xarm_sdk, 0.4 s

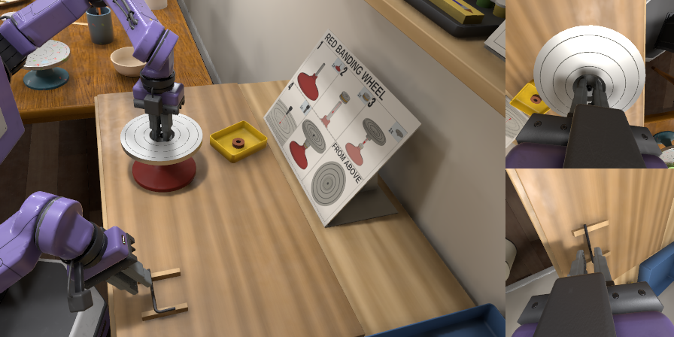R 513 -253 886, 47 18 -87, 81 30 50, 17. L 486 91 945, 0 0 -100, -99 13 0, 13. Camera 678 -677 1551, 2 75 -67, 100 5 8
right.set_servo_cartesian([512.6, -252.9, 886.1, 150.0, -0.1, 110.5])
right.set_gripper_position(157)
left.set_servo_cartesian([486.0, 90.7, 944.9, -180.0, 0.1, -97.5])
left.set_gripper_position(122)

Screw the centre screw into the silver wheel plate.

right.set_servo_cartesian([512.7, -253.0, 886.0, 150.0, -0.1, 110.5])
left.set_servo_cartesian([486.1, 90.7, 945.8, -180.0, 0.1, -33.0])
